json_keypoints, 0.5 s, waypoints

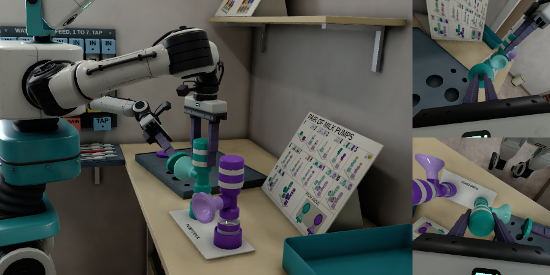R 432 -218 175, 0 0 -100, -14 99 0, 60. L 455 0 111, 8 -90 -43, -66 -37 65, 15. Base. Camera -149 -1214 529, 49 83 -25, 87 -50 3
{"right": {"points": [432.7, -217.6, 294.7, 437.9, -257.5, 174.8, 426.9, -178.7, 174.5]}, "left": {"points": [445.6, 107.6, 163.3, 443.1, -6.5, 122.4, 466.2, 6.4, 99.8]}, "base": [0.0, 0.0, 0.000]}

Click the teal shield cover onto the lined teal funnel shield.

{"right": {"points": [433.0, -218.6, 282.7, 437.4, -251.6, 162.8, 427.9, -186.3, 162.6]}, "left": {"points": [407.3, 50.9, 131.7, 413.2, -69.7, 130.8, 430.7, -65.7, 110.3]}, "base": [-0.1, 0.0, 0.000]}
